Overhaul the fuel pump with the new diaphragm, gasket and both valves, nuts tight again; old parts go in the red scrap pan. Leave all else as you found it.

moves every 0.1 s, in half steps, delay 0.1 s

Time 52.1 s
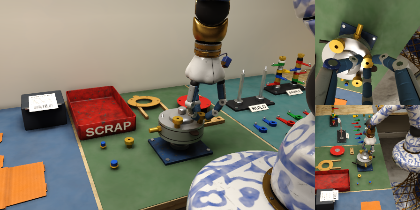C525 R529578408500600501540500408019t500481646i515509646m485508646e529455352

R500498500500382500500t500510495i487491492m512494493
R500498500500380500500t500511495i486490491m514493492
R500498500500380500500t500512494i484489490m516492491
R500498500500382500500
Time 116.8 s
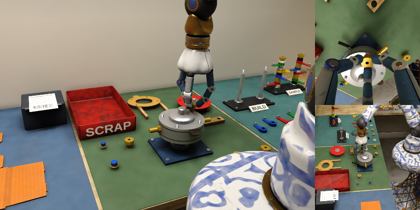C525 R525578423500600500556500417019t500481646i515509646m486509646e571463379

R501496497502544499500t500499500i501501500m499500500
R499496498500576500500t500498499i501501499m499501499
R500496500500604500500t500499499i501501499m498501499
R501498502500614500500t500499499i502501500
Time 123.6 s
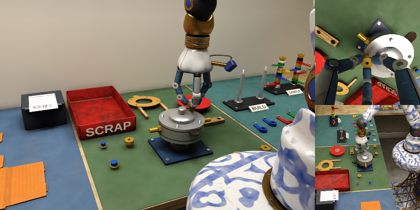C525 R525578423500600501422500437019t500482646i514509645m485508646e555458372

R501498497500382500500
R501498497497382499500
R502498499499382498500
R502498499500382500500
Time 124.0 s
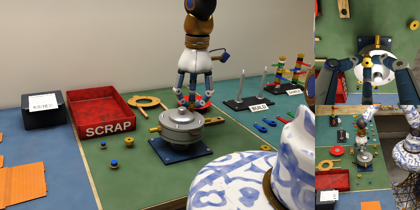C525 R525578423500600500510500401019t500482646i515508645m486508646e563460376

R502498499498388501500e547516517
R502498499498430501500
R502498499500476500500
hold
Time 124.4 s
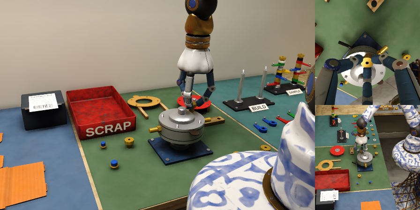C525 R525577423500600500560500420019t500482646i515508645m486508646e570462378

hold
R500498500500506500500t500508497i492495496m509495496e508502502
R500498500500514500500t500501500i499500500m501500500e512504504
R502496499500528500500t500499500i501500500m499500500
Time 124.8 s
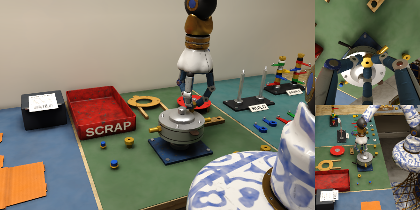C525 R525577423500600500556500417020t500481647i516508646m486509646e571463379

R502498499500544500500t500498500i501501500m498500500e495498496
R500498500500576500500t500498499i502501499m498500499
R500498500500604500500t500498499i502502499m498501499
R500500500500616500500i501501500
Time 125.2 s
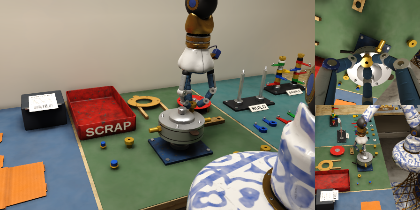C525 R526577423500600500506500400025t500478646i518509645m483510646e567461377

R500500500500616500500m499500500
R500500500500616500500i501501501m498501501
R500498500500618500500
R500498500500618500500
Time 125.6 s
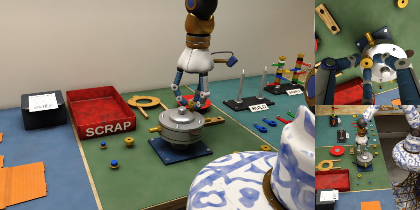C525 R526577423500600500426500433028t500477646i519510646m481510646e560459374

R500498500500616500500
R500500500500616500500m499501500
R500500500499616498500i501501500
R500500500499618498500
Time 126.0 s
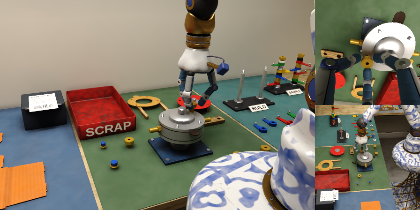C525 R526577423500600500401500513029t500477646i519511646m481511646e554458371

R498500501500618500500
R500500500500616500500
R500500500500616500500
R500500500500616500500
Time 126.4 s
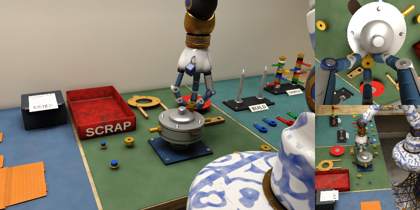C525 R526577423500600500448500585030t500477646i520512646m480511646e549457369

R500498500500616500500
R500498500500618500500
R500500500500618500500
R500500500500616500500
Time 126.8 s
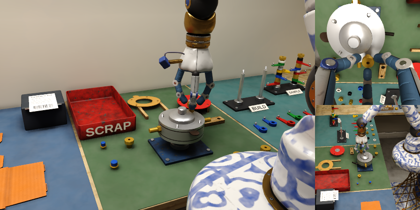C525 R526577423500600500532500595030t500477646i520512646m480511646e544457367

R500500500500618500500
R501500497499618498500
R501500497499616498500
R500500500502616499500
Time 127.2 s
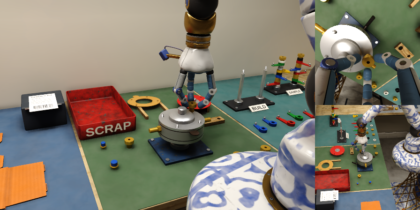C525 R526577423500600500594500535030t500477646i520512646m480511646e538458365

R501500502502618499500
R500500500500618500500
R500500500500616500500
R500500500500618500500
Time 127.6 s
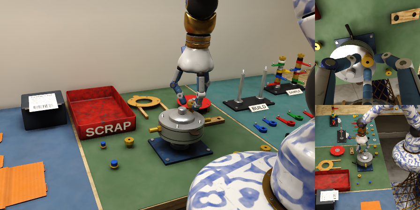C525 R526577423500600501587500450030t500477646i520512646m480511646e532459363

R500500500500618500500
R500500500500616500500
R500502500499608498500e452516486
R500500500499568498500
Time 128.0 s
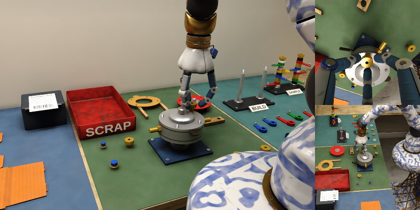C525 R526577423500600500518500402030t500477646i520512646m480511646e524461361

R497500499500522500500
hold
hold
hold
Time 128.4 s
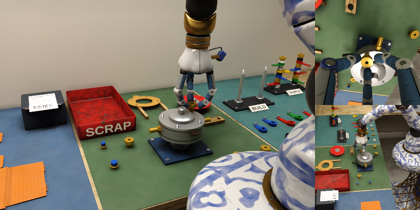C525 R526577423500600501508501400030t500477646i520512646m480511646e523462360

hold
R503500501
hold
hold
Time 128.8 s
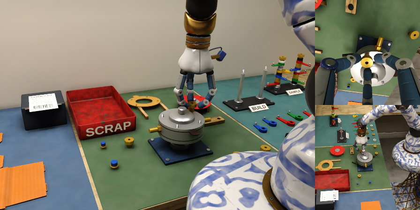C525 R526577423500600501509500400030t500477646i520512646m480511646e523462361

hold
R500502500500496500500t500504500i497498500m504498500e489504498
R500504500500492500500e484506498
R500502500500490500500m504498500e489506498
R500500500500488500500t500499500i497498500m504498500e493502497
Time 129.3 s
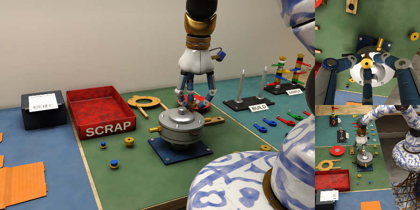C525 R526578423500600501513501401024t500480646i518510646m483510647e521463360

R500500500500484500500i497498500m500499500
R500500500500476500500t500502500i499499500m503498499
R500500500500440500500t500506498i495497497m507496496
R500500500500402500500t500508497i493496496m509495495
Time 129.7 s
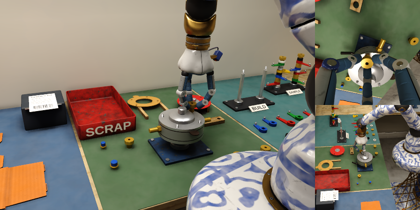C525 R526578423500600500530500405023t500479647i516509646m484509647e522462361

R500498500500384500500t500508497i491494495m510495495e544484512
R500498500500382500500t500509496i490492494m511495494
R500498500501382502500t500510495i488491493m513494493
R500498500501382502500t500512494i487490492m514493492
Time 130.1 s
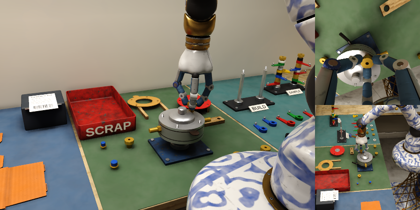C525 R526578423501600500591500460020t500481646i515510645m486508646e531459364

R500498500500380500500t500513494i485488491m516492491
R500498500500382500500i484488490m517491491
R499498498500382500500
R499498498500382500500
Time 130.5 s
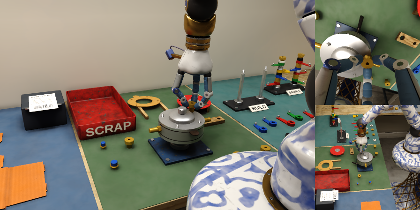C525 R526578423500600501589499546019t500482645i515510645m486508645e537458366

R499498498498380501500
R499498498498380501500
R499498498500382500500
R499498498500382500500
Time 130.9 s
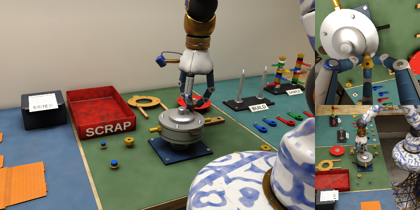C525 R526578424500600501519499598019t500482645i515510645m486508646e542457368

R501498497498382501500
R501498497498382501500
R499498496500382500500i485487490m518491490
R499498496500382500500
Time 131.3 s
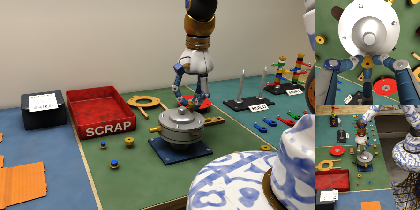C525 R526578424500600501436499577019t500482645i514510645m486508646e548457369

R501498497499382498500
R502498496499382498500
R502498496498382501500
R502498496498382501500
